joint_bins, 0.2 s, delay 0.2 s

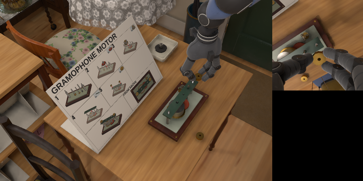R joints 135 32 -119 122 -68 30 -65, 624 -125 154, -1 0 -100, -48 -88 1, 17, tips 0 -20 176, 15 20 178, -15 19 179. Torso joints 485. Base. Camera 361 431 882, 42 -40 -81, -73 -69 -4

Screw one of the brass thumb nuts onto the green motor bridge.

126 128 128 128 129 126 128 3 128 128 128 128 128 128 128 128 128 128 128 128 128
